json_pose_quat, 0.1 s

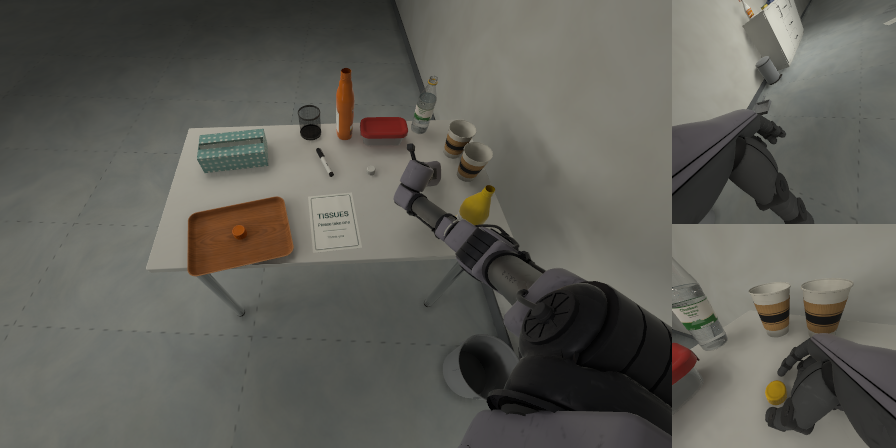R 397 -786 748, 54 -37 -76, -65 -76 -9, 28, tips 15 17 124, 23 76 126, 5 43 74, -11 40 66, -27 37 59. L 291 461 690, 8 5 -100, 98 -18 6, 96, tips 15 12 123, 26 -105 124, 5 -106 125, -16 -106 122, -40 -102 103. Base. Head -53 58. Camera 201 -55 1524, 32 -42 -85, -80 -60 0
{"right": {"position": [0.397, -0.786, 0.748], "rotation": [0.078, 0.875, -0.339, 0.337], "gripper": 0.028, "thumb": [0.015, 0.017, 0.124], "index": [0.023, 0.076, 0.126], "middle": [0.005, 0.043, 0.074], "ring": [-0.011, 0.040, 0.066], "little": [-0.027, 0.037, 0.059]}, "left": {"position": [0.291, 0.461, 0.690], "rotation": [0.003, 0.768, 0.638, 0.046], "gripper": 0.096, "thumb": [0.015, 0.012, 0.123], "index": [0.026, -0.105, 0.124], "middle": [0.005, -0.106, 0.125], "ring": [-0.016, -0.106, 0.122], "little": [-0.040, -0.102, 0.103]}, "base": [0.000, 0.000, 0.000], "head": [-0.923, 1.018]}

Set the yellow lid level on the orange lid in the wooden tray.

{"right": {"position": [0.401, -0.788, 0.741], "rotation": [0.079, 0.874, -0.339, 0.338], "gripper": 0.021, "thumb": [0.015, 0.022, 0.124], "index": [0.023, 0.071, 0.126], "middle": [0.005, 0.043, 0.073], "little": [-0.028, 0.037, 0.059]}, "left": {"position": [0.292, 0.461, 0.690]}}
